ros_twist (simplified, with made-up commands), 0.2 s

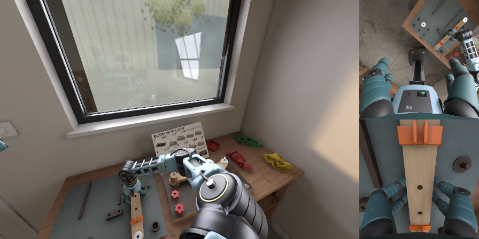R 506 -336 825, 0 1 -100, -66 -75 0, 43, tips 18 -28 130, 19 31 131, -19 31 131, -19 -28 131. L 447 -21 1402, 0 0 -100, 0 -100 0, 112, tips 19 66 131, 19 -66 131, -19 -66 131, -19 66 131. Base. Camera 96 -84 1523, 41 -80 -44, -89 -46 0

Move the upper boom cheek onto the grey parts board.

right_twist: {linear: {x: 0.004, y: 0.000, z: -0.007}, angular: {x: -0.02, y: 0.04, z: 0.00}}
right_gripper: {position: 0.029}
right_thumb: {thumb_x: 0.000, thumb_y: -0.113, thumb_z: 0.052}
right_index: {index_x: 0.000, index_y: 0.169, index_z: 0.115}
right_middle: {middle_x: 0.000, middle_y: 0.170, middle_z: 0.115}
right_ring: {ring_x: 0.000, ring_y: -0.161, ring_z: 0.107}
left_twist: {linear: {x: 0.000, y: 0.000, z: 0.000}, angular: {x: 0.00, y: 0.00, z: 0.00}}
left_gripper: {position: 0.112}
left_thumb: {thumb_x: 0.000, thumb_y: 0.000, thumb_z: 0.000}
left_index: {index_x: 0.000, index_y: 0.000, index_z: 0.000}
left_middle: {middle_x: 0.000, middle_y: 0.000, middle_z: 0.000}
left_ring: {ring_x: 0.000, ring_y: 0.000, ring_z: 0.000}
cmd_vel: {linear: {x: 0.000, y: 0.000}, angular: {z: 0.00}}
